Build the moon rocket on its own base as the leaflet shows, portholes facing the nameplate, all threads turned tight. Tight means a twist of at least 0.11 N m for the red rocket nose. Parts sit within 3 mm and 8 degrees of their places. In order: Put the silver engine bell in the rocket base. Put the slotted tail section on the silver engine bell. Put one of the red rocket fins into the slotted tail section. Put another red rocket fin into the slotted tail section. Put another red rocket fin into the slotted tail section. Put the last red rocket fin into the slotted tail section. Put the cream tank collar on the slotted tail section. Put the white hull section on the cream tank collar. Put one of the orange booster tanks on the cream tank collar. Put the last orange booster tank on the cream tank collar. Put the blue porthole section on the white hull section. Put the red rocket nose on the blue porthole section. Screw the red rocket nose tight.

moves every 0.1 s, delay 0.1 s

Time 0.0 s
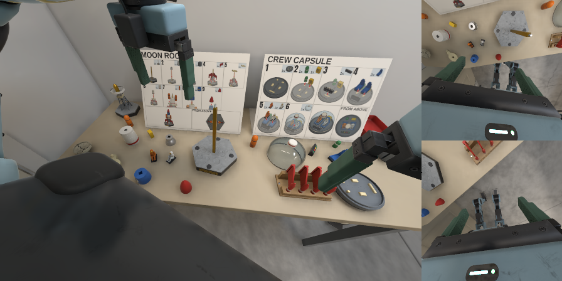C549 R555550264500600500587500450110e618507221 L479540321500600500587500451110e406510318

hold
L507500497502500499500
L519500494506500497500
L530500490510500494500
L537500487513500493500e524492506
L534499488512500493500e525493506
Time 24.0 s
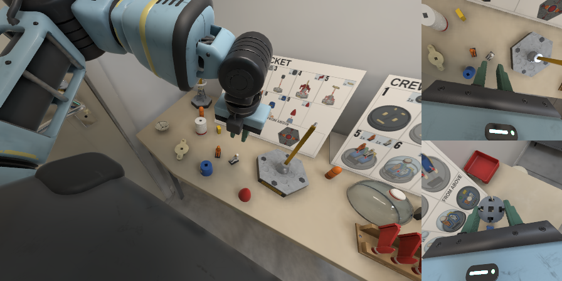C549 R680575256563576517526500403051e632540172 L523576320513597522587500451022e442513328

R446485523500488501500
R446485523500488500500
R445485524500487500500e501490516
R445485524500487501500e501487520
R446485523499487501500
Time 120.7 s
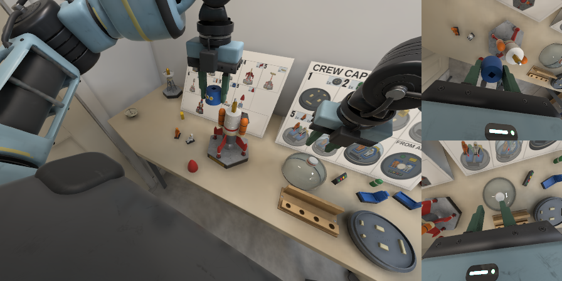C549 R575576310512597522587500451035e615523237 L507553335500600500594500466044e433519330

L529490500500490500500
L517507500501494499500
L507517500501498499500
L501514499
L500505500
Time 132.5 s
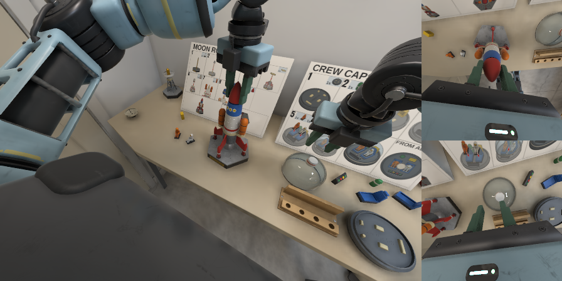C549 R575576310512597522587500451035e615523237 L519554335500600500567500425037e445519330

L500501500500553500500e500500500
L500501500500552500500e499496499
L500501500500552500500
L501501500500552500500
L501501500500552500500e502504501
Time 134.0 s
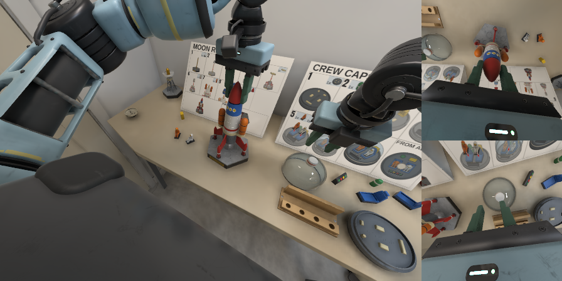C549 R575576310512597522587500451035e615523237 L520554335501600500430500571037e445521330

L500501499500549501500
L500501499500531501500e501501500
hold
hold
hold
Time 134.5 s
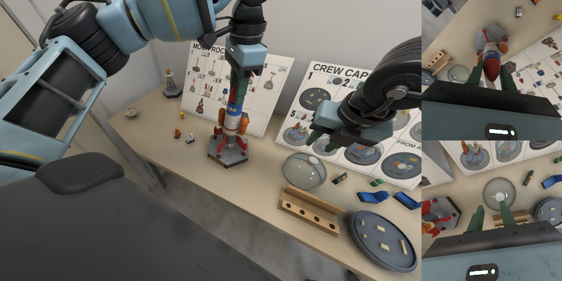C549 R575576310512597522587500451035e615522237 L520554335500600500480500598037e446522331

L500500500500500500500
hold
hold
hold
L500500500500500500510
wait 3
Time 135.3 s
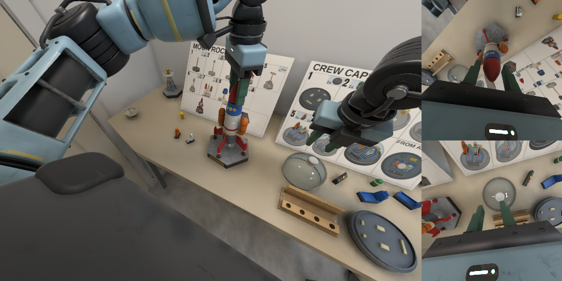C549 R575576310512597522587500451035e615522237 L520554335500600500480500598047e446522331

L500500500500498500500
L500500500500482500500
L500501500500462500500
L500501500500451500500e496493498
L499501500500449500500
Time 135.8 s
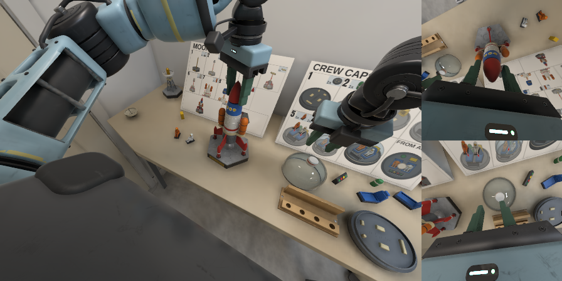C549 R575576310512597522587500451035e615522237 L520554335500600500453500588047e446522331

L500500500500448500500
L500500500500448500500e499493498
L500500500500449500500
L500500500500449500500
L500500500500448500500e498491497
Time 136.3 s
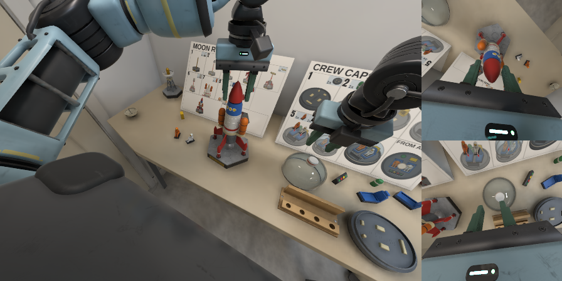C549 R575576310512597522587500451035e615522237 L520554335500600500400500500047e445518330

L500500500500448500500
L500499500500449500500
L500500500500449500500e499492497
L500500500500448500500
L500500499500448500500
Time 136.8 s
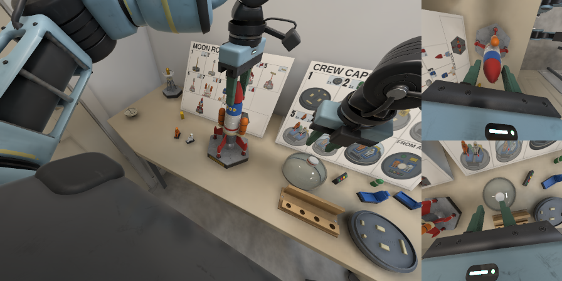C549 R575576310512597522587500451035e615522237 L520554335500600500437500422047e444514328

L500500500500449500500e498490496
L500500500500449500500
L500499500500448500500
L500500500500448500500e500491496
L500500500500449500500
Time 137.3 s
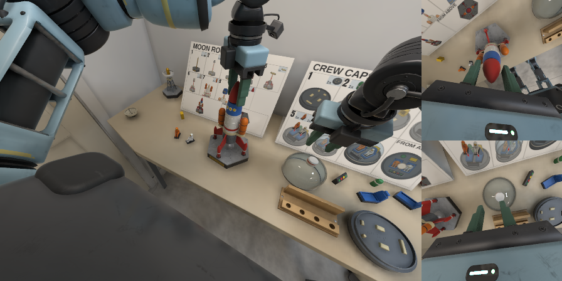C549 R575576310512597522587500451035e615522237 L520554335500600500539500408047e444510327

L500500500500449500500
L500500500500449500500e500490495
L499500500500449500500
L500500500500448500500e500489494
L500500500500448500500
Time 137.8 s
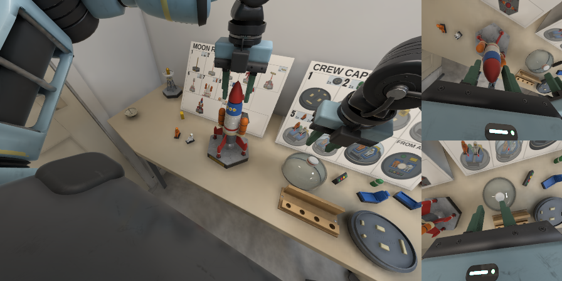C549 R575576310512597522587500451035e615522237 L519554335500600500598500482047e443505324

L500499500500448500500
L500500500500450500500e501488493
L500500500500466500500
L500499500500487500500
hold
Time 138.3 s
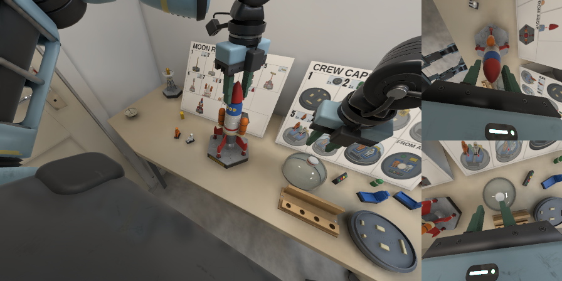C549 R575576310512597522587500451035e615522237 L520554335500600500583500556047e444499321

L500501500500500500484
hold
L500500500
hold
L500500500500502500500
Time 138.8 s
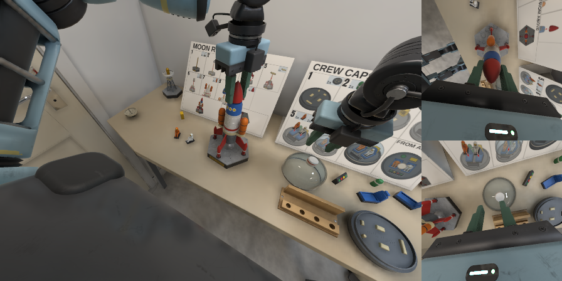C549 R575576310512597522587500451035e615522237 L520554335500600499581500558036e444499321

L500500500500518500500e499512507
L500500500500539500500
L500500500500550500500
L500500500500552500500
L500500500500551500500e500509505
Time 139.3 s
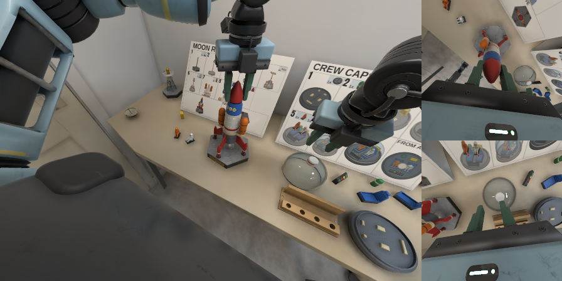C549 R575576310512597522587500451035e615522237 L520554335500600500599500512036e443505324

L500500500500551500500
L500500500500552500500
L500500500499552500500e500507503
L500500500499552500500
L500500500500552500500e500503501
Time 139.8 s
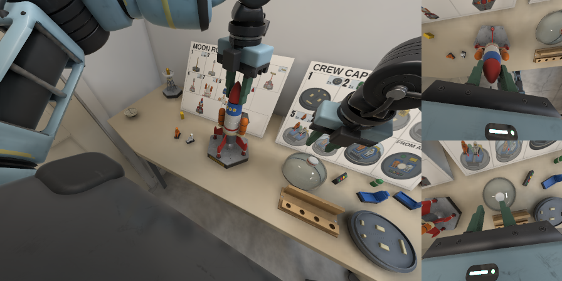C549 R575576310512597522587500451035e615523237 L520555335500600500557500418036e444510327

L500500500500552500500
L500500500500552500500
L500500500500552500500e500507503
L500500500500552500500
L500500500500552500500
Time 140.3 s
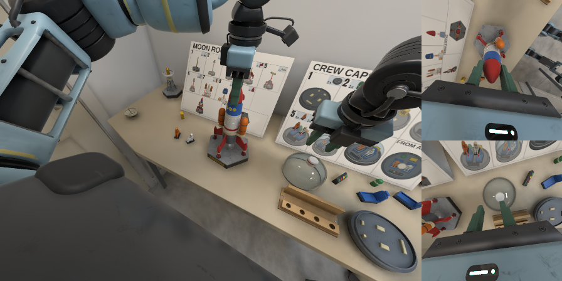C549 R575576310512597522587500451035e615523237 L520555335500600501462501407036e444514328

L500500500499552500500e501506502
L500500500499552500500
L500500500500552500500
L500500500500552500500e501506502
L500500500500552500500
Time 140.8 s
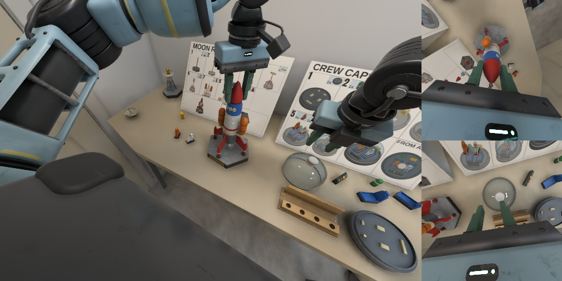C549 R575576310512597522587500451035e615522237 L520555335500600500402500481036e444518330

L500500500500552500500
L500500500500552500500e502507502
L500500500500552500500
L500500500500552500500e502504501
L500500500500552500500
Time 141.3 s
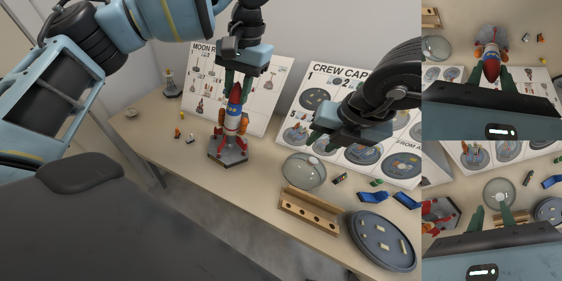C549 R575576310512597522587500451035e615523237 L520555335500600500424500565036e445522331

L500500500500550500500
L500500500500534500500
L501500500500513500500
hold
hold
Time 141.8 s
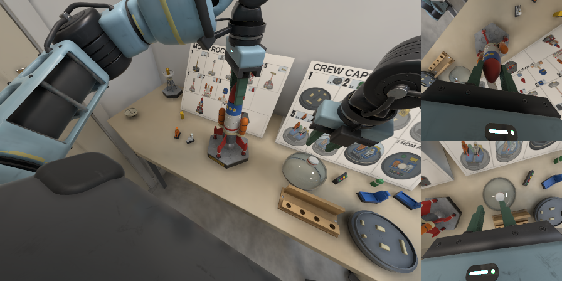C549 R575576310512597522587500451035e615522237 L520555335500600500484500599036e446524331

L500500500500500500511
Le499495499
hold
hold
L500500500500498500500
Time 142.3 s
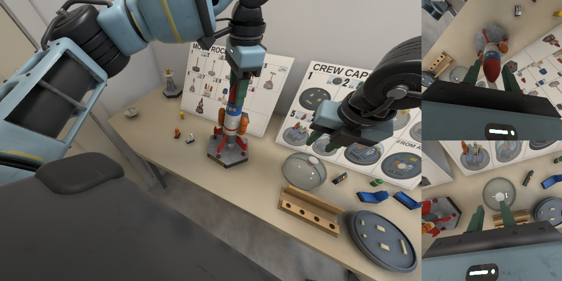C549 R575576310512597522587500451035e615522237 L520555335500600500484500599047e446523331

L500500500500482500500
L500500500500462500500
L500500500500451500500e499495499
L500499500500448500500
L500499500500448500500e498493498
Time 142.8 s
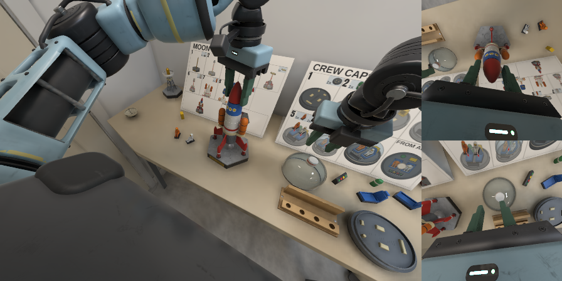C549 R575576310512597522587500451035e615523237 L520555335500600500432500573047e446523331

L500500500500448500500
L500499500500448500500e499493498
L500500500500449500500
L500500500500448500500e498490497
L500500500500448500500
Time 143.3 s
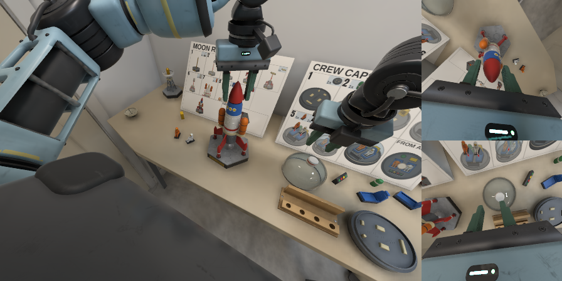C549 R575576310512597522587500451035e615522237 L520555335500600500401500484047e445519330

L500499500500449500500
L499500500500449500500e499494498
L500500500500448500500
L500499500500448500500e500492497
L500500500500448500500
